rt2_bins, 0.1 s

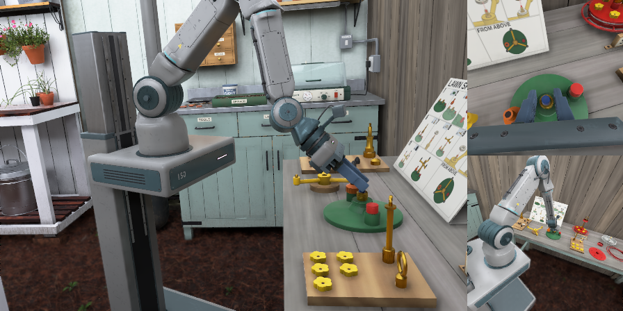R 623 4 80, 72 16 -68, 21 -98 0, 27. Base. Camera 810 -814 365, -52 82 -25, 85 52 -7

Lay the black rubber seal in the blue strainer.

0 121 137 135 128 130 134 192 128 128 128
